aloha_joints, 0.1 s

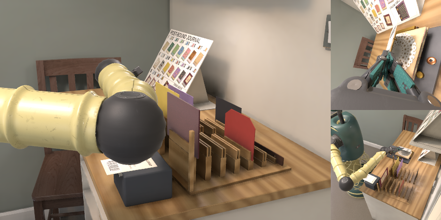R joints 88 27 87 123 53 28 118, 581 258 126, 18 88 -43, 8 -45 -89, 1. Torso joints 516. Base. Camera 505 -993 463, 17 93 -31, 98 -18 0
[1.541, 0.473, 1.519, 2.139, 0.921, 0.497, 2.067, 0.01, 0.516, 0.000, 0.000, 0.000]

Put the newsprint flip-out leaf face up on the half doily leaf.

[1.508, 0.473, 1.518, 2.136, 0.887, 0.492, 2.071, 0.00, 0.516, 0.000, 0.000, 0.000]
